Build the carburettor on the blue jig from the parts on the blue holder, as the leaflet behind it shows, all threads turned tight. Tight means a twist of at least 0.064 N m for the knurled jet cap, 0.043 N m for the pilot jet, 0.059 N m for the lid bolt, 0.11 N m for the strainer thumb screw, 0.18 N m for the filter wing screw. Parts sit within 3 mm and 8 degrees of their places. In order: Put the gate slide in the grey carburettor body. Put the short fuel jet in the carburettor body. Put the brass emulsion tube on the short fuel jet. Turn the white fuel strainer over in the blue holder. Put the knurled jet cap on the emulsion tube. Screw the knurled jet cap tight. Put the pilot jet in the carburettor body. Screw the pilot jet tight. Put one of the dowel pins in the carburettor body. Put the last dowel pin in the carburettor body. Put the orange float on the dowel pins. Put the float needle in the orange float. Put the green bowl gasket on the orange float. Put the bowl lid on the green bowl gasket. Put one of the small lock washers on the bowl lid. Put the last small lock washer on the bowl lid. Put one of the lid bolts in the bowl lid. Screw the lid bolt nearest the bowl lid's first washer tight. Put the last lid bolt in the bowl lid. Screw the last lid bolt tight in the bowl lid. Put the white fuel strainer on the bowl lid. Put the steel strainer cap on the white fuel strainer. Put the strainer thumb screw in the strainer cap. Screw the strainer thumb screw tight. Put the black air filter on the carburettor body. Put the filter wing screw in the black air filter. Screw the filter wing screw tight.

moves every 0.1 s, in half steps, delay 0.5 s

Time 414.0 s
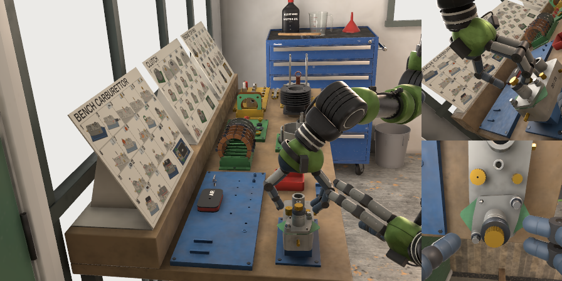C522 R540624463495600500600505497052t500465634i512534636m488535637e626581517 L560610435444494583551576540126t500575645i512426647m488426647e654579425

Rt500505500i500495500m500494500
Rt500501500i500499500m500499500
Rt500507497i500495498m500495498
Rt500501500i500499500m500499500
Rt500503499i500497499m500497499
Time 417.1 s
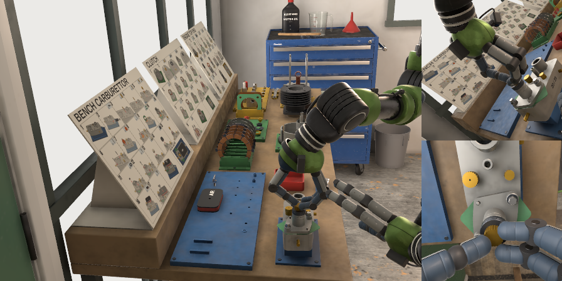C522 R540624463495600501597505478004t500491629i512514630m488509632e625580516 L560610435444494582551576540126t500575645i512426647m488426647e654579425

R503500503500542500500
R503500503500542500500
R503500503500542500500
R503500503500542500500
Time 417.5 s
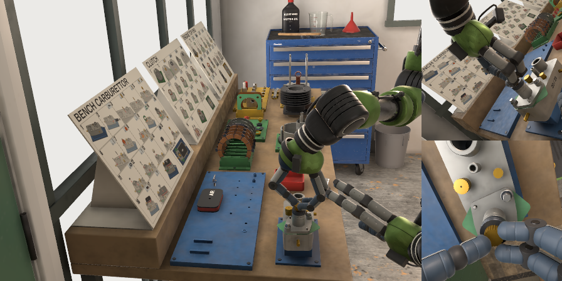C522 R540624463496600502590505457004t500491629i512514630m488510632e622580513 L560610435444494583551576540126t500575645i512426647m488426647e654579425

R503500503500542500500
R503500503500542500500
R503500503500544500500
R505500503500540500500
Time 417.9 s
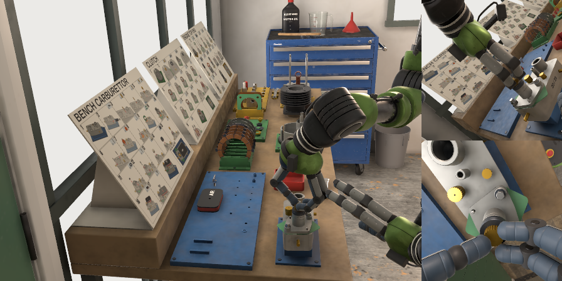C522 R540624463496600503578505438004t500491629i512514630m488510632e619579510 L560610435444494583551576540126t500575645i512426647m488426647e654579426

R505500503500530500500
hold
hold
hold
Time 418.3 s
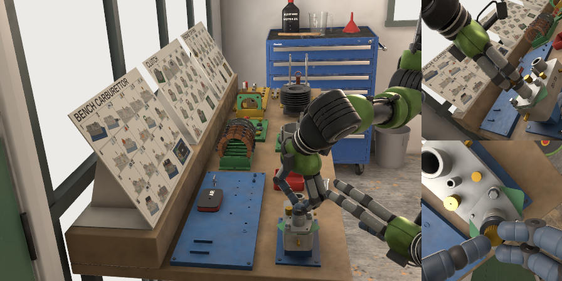C522 R540624464497600504563505422004t500491629i512513630m488510632e616578507 L560610435444494582551576540126t500575645i512426647m488426647e654579426

hold
R502498501500500500500
hold
hold
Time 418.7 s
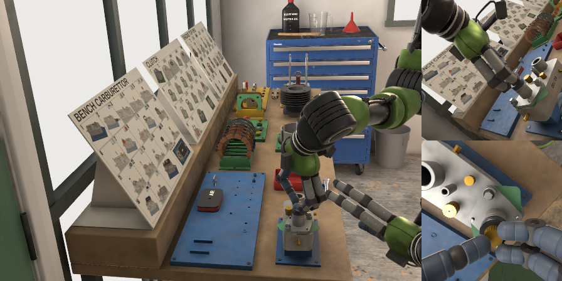C522 R540624464497600504551505414004t500491629i512513630m488510632e614577505 L560610435444494583551576540126t500575645i512426647m488426647e654579426

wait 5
Rt500512493i500490495m500489494
Rt500505497i500495498m500495497
Rt500499500i500501500m500501500
Rt500498500i500502500m500502500
Rt500497500i500504500m500504500
Rt500495500i500505500m500505500
Rt500490500i500509500m500510499
Rt500491500i500506500
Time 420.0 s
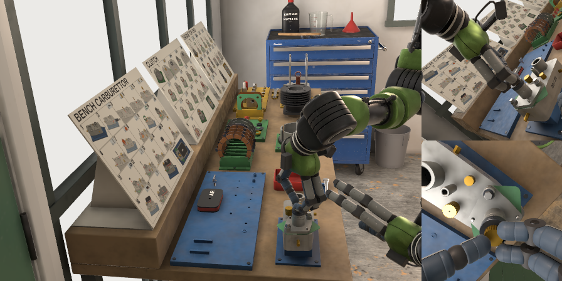C522 R540624464497600504550505414004t500490629i512513631m488510632e614577505 L560610435444494583551576540126t500575645i512426647m488426647e654579426

Ri500503500m500506499
Rt500497501
hold
R502494501
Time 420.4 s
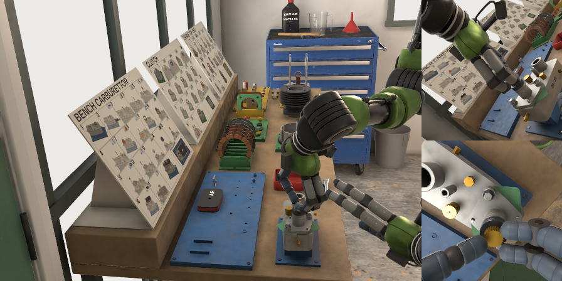C522 R541624464497600504550505414012t500487629i512517631m488514632e614577505 L560610435444494583551576540126t500575645i512426647m488426647e654579426

R502488501t500499500
R495474512498494499500
R484458523495484497500
R473452537494474495500
R469454542493472496500
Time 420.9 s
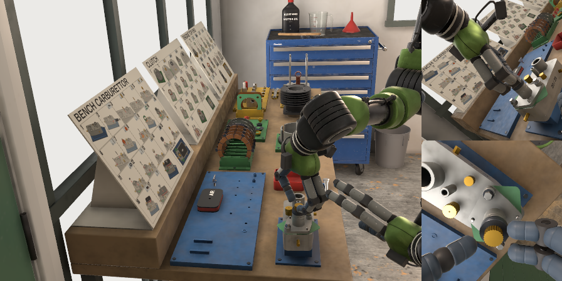C522 R540624464497600504550505414026t500478630i512521631m488521631e614577505 L560610435444494583551576540126t500575645i512426647m488426647e654579426

R473468537495476497500
hold
hold
hold
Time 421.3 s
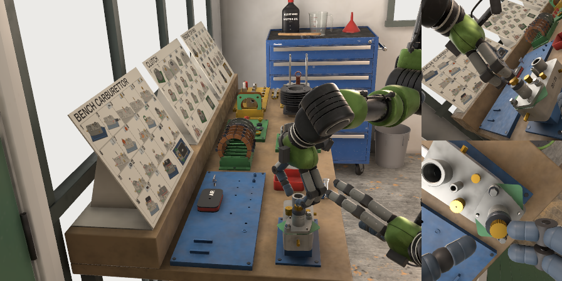C522 R539620465498600503554503416027t500478630i512521631m488521631e614577505 L560610435444494583551576540126t500575645i512426647m488426647e654579426

hold
R502498501
Rt500497504i500503504m500503504
Rt500483513i500516513m500516513
